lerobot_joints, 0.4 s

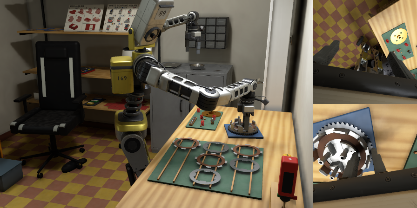R joints 68 38 -69 78 -108 93 -131, 523 -230 55, 0 0 -100, -20 -98 0, 29. L joints 149 60 -124 99 -61 105 -125, 378 331 351, 0 0 -100, 35 -94 0, 110. Torso joints 468. Base. Camera -76 -1640 640, 11 95 -30, 99 -12 -1
{"right_j1.pos": 67.7, "right_j2.pos": 37.6, "right_j3.pos": -68.9, "right_j4.pos": 78.5, "right_j5.pos": -108.4, "right_j6.pos": 92.9, "right_j7.pos": -131.5, "right_grip.pos": 27, "left_j1.pos": 149.1, "left_j2.pos": 60.5, "left_j3.pos": -123.6, "left_j4.pos": 99.5, "left_j5.pos": -60.7, "left_j6.pos": 105.4, "left_j7.pos": -124.9, "left_grip.pos": 100, "t1.pos": 467.8, "forward.pos": 0.0, "left.pos": 0.0, "turn_left.pos": 0.0}

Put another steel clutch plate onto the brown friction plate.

{"right_j1.pos": 69.8, "right_j2.pos": 45.7, "right_j3.pos": -66.0, "right_j4.pos": 90.8, "right_j5.pos": -103.8, "right_j6.pos": 99.3, "right_j7.pos": -124.8, "right_grip.pos": 27, "left_j1.pos": 149.2, "left_j2.pos": 60.5, "left_j3.pos": -123.6, "left_j4.pos": 99.5, "left_j5.pos": -60.6, "left_j6.pos": 105.4, "left_j7.pos": -124.8, "left_grip.pos": 100, "t1.pos": 467.8, "forward.pos": 0.0, "left.pos": 0.0, "turn_left.pos": 0.0}
